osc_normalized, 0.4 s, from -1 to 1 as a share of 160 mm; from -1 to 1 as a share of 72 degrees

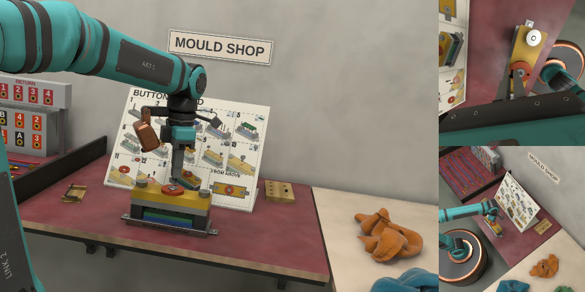R 470 15 134, 0 0 -100, -67 -74 0, 8. Base. Camera -311 -484 444, 87 43 -24, 47 -88 11

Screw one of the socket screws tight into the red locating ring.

[-0.005, -0.004, -0.055, 0.000, 0.000, 0.000, 0.99, 0.000, 0.000, 0.000]
